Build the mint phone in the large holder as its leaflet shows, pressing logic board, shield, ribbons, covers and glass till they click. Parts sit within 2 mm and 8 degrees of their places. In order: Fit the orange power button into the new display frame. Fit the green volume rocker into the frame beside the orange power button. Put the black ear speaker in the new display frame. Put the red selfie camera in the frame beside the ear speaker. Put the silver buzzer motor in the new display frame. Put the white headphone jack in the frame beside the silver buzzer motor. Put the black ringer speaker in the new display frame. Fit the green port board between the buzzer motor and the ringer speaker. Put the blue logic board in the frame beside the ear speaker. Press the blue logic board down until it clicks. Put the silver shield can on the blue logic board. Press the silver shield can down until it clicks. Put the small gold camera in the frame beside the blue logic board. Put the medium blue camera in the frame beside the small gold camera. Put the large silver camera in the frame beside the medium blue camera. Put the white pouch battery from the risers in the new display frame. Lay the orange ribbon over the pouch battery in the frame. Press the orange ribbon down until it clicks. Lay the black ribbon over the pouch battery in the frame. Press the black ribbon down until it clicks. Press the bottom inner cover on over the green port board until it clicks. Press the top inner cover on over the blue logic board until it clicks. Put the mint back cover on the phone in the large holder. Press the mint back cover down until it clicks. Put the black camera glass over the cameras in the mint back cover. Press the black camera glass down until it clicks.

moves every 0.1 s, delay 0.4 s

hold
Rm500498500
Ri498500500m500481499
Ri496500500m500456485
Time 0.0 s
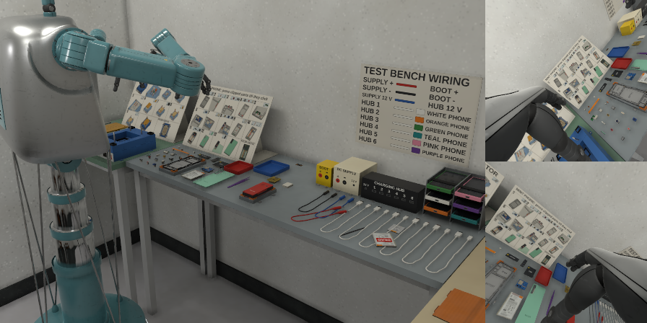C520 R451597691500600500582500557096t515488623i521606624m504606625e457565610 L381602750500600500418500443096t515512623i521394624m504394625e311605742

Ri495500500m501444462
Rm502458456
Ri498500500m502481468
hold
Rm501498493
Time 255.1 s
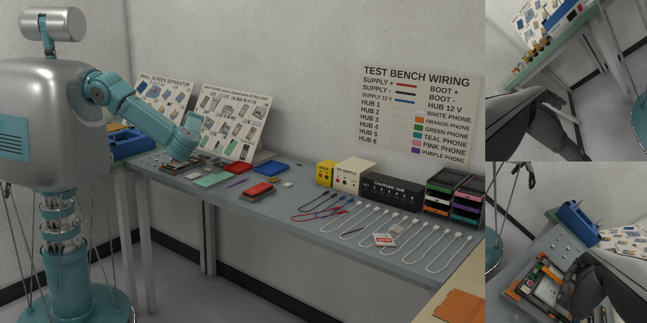C520 R430676723504600504433500574000t518538606i520552607m506545565e446626635 L265701715500600500456500410096t515512623i521394624m504394625e255610638

R500501500
hold
hold
hold
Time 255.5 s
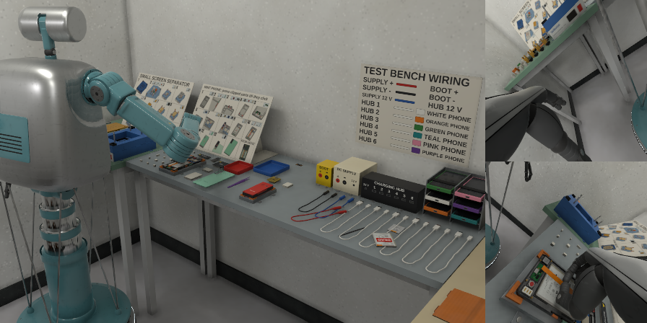C520 R431677723506600504436501577000t518538606i520552607m506545565e446626634 L265701715500600500456500410096t515512623i521394624m504394625e255610638

Rt500498500i499504500m500499503
Rt500494501i499510500m500500506
Rt499492503i498511501m500500506
Rt499492503i498510501m500501504
Rt499495501i498506501m500499504
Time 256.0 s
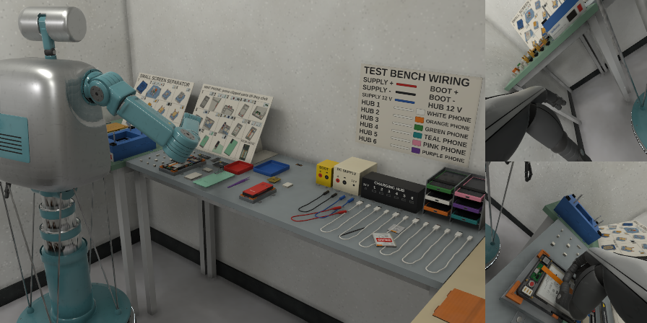C520 R431677723506600504436501577000t518538606i520552607m506545565e446626634 L265701715500600500456500410096t515512623i521394624m504394625e255610638

Rt500497499i499504500
Rm500500502
Rt501500499m500500501
Rt500501500
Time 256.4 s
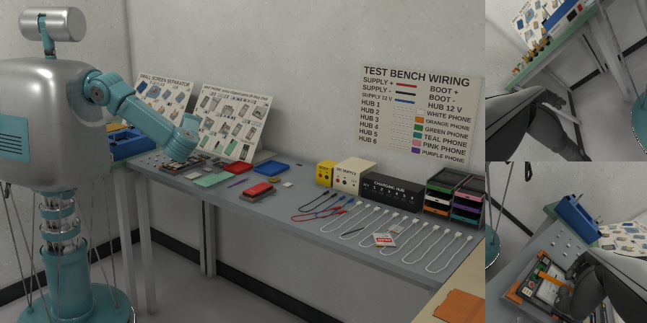C520 R430677723506600504436501577005t518532607i518561607m506544571e446626634 L265701715500600500456500410096t515512623i521394624m504394625e255610638

Ri500500501
Rt500501500
Ri500499501
R500499500i500499500
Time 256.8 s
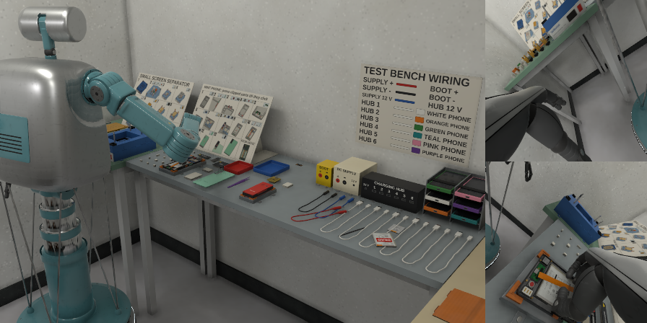C520 R431677723506600504436501576011t517529606i517566607m506544574e446626634 L265701715500600500456500410096t515512623i521394624m504394625e255610638

R500497500i500499500
R500494500i500499500
R500491500i500499500
R501492500
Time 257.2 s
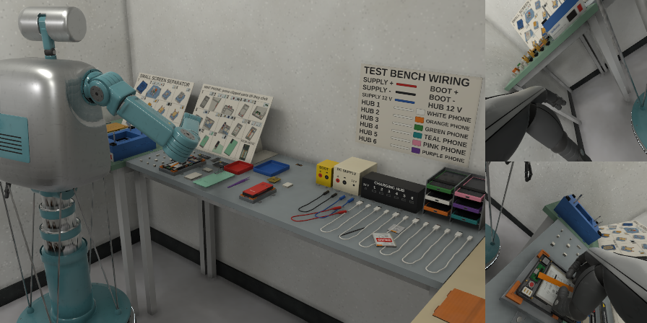C520 R430677723506600504436501577009t517530606i518565608m506544575e446626634 L265701715500600500456500410096t515512623i521394624m504394625e255610638

hold
hold
hold
R500500500500514501500t499494501i499505500
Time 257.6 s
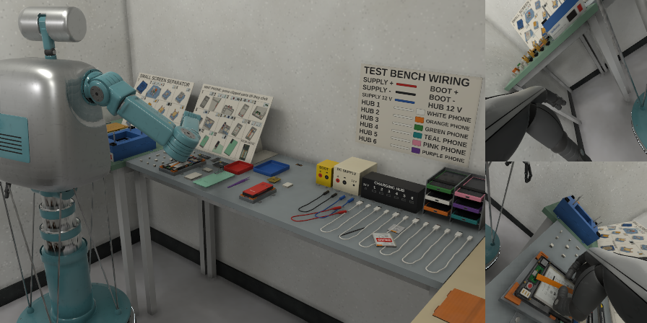C520 R430675723506600504436501576009t518530606i518564608m507544575e446625634 L265701715500600500456500410096t515512623i521394624m504394625e255610638

R500501500500528502500t499493502i499506500
R501501499501533502500t499494501
R501501499501533502500t500497499e485514486
R501502499501534503500
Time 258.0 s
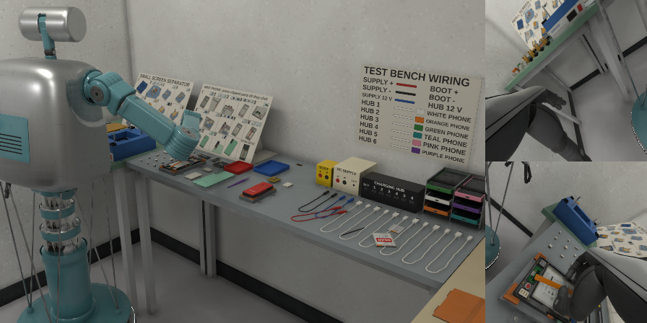C520 R431674723506600504436501576008t518530606i518564608m507544574e447624634 L265701715500600500456500410096t515512623i521394624m504394625e255610638

R501502499500534503500
R501501499500533502500
R501501499500533501500
R501502499500534502500
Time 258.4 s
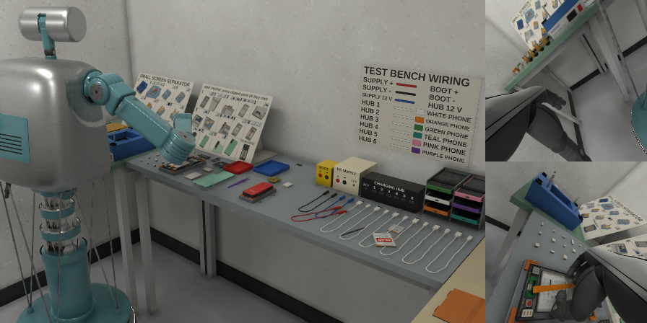C520 R431674723505600502474499597018t517524607i517570608m506544575e443627628 L265701715500600500456500410096t515512623i521394624m504394625e255610638

R501502499500532502500
R500503499500520501500
R500504500
R500505500
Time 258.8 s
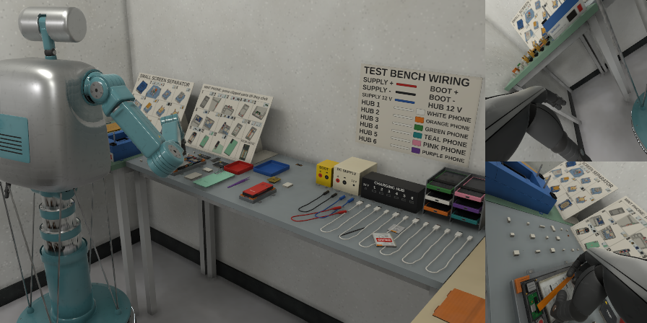C520 R431675722502600501523499597018t517523606i517570608m506544575e432638627 L265701715500600500456500410096t515512623i521394624m504394625e255610638

R500504500
hold
R500502500500501500500
R500502500500504500500i500501500
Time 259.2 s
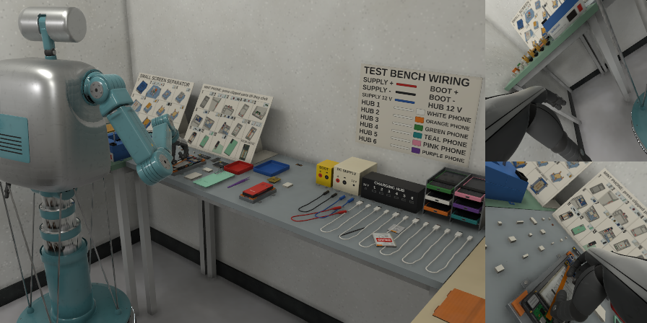C520 R432676722500600501552499586018t517523606i517570608m506544575e424645630 L265701715500600500456500410096t515512623i521394624m504394625e255610638

R500501500500507500500i500501500
R499501500500509500500
R499501500500510500500t500500501
R500501500499510500500
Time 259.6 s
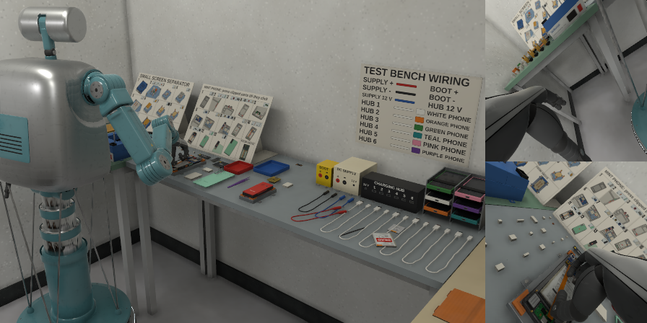C520 R432677722500600501552499586018t517523606i517570608m506544575e423645630 L265701715500600500456500410096t515512623i521394624m504394625e255610638

R500502500499509500500
hold
R500502500500502500500
hold
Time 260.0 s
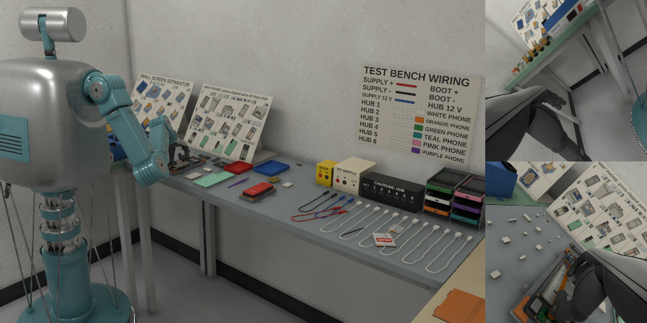C520 R431677722500600501562499579019t517523606i517570607m506544575e420648631 L265701715500600500456500410096t515512623i521394624m504394625e255610638

hold
hold
hold
hold
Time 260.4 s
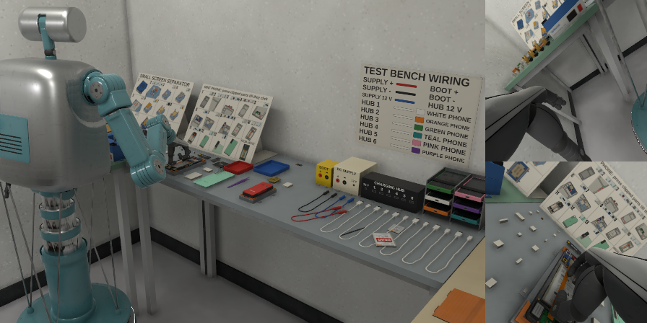C520 R432677722500600501568499573018t517523607i517570607m506544575e417649633 L265701715500600500456500410096t515512623i521394624m504394625e255610638

Ri499501501
hold
hold
hold
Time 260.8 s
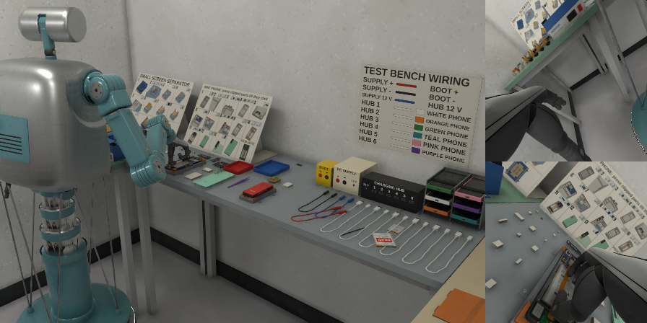C520 R432677722500600501569499573018t517523607i517570607m506544575e417650634 L265701715500600500456500410096t515512623i521394624m504394625e255610638

hold
Ri499502501
hold
hold
